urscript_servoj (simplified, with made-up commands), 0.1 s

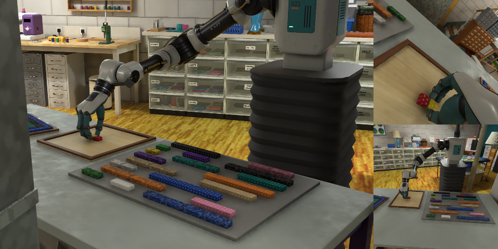R joints -5 57 87 50 -45 9, 429 -563 864, 2 -1 -100, 99 -15 2, 19, tips 15 29 125, 24 64 125, 6 63 126, -10 42 57, -22 42 52. Torso joints 399. Base. Camera 1543 470 1316, -82 -50 -27, -52 86 0
servoj([-0.0911, 0.9883, 1.5239, 0.8814, -0.7830, 0.1649])
rq_move(205)
set_thumb([0.015, 0.029, 0.125])
set_index([0.024, 0.064, 0.125])
set_middle([0.006, 0.063, 0.126])
set_ring([-0.010, 0.042, 0.057])
set_little([-0.022, 0.042, 0.052])
set_torso([0.399])
set_base([0.000, 0.000, 0.0000])

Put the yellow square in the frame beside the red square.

rq_move(189)
set_thumb([0.015, 0.027, 0.124])
set_index([0.024, 0.068, 0.125])
set_middle([0.006, 0.067, 0.126])
set_base([0.000, 0.000, -0.0004])
